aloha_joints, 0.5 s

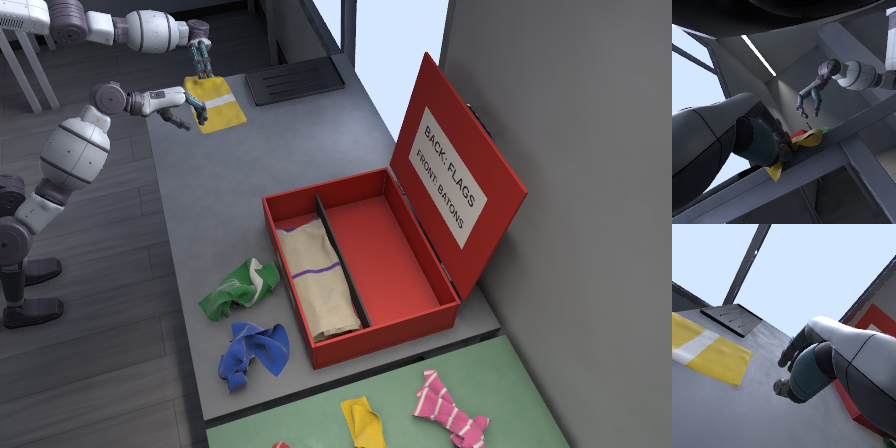R joints 51 35 -22 119 9 -67 36, 781 -221 107, 43 0 -90, 90 1 43, 24, tips 21 36 153, 30 80 155, 6 80 155. L joints 84 12 -18 17 120 -99 -108, 863 111 11, 0 -89 -46, 0 46 -89, 0, tips 22 -51 154, 32 -65 156, 6 -60 154. Torso joints 407. Base. Camera 756 -1591 1254, 20 59 -78, 95 -32 0
[1.470, 0.210, -0.316, 0.302, 2.090, -1.733, -1.879, 0.00, 0.022, -0.051, 0.154, 0.032, -0.065, 0.156, 0.006, -0.060, 0.154, 0.886, 0.603, -0.389, 2.068, 0.163, -1.176, 0.624, 0.20, 0.021, 0.036, 0.153, 0.030, 0.080, 0.155, 0.006, 0.080, 0.155, 0.407, 0.000, 0.000, 0.000]

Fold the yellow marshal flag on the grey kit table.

[1.437, 0.239, -0.318, 0.396, 2.078, -1.709, -1.832, 0.00, 0.025, -0.083, 0.140, 0.028, -0.041, 0.145, 0.006, -0.050, 0.149, 0.887, 0.603, -0.390, 2.070, 0.162, -1.178, 0.624, 0.20, 0.022, 0.036, 0.153, 0.030, 0.080, 0.155, 0.006, 0.080, 0.155, 0.407, 0.000, 0.000, 0.000]
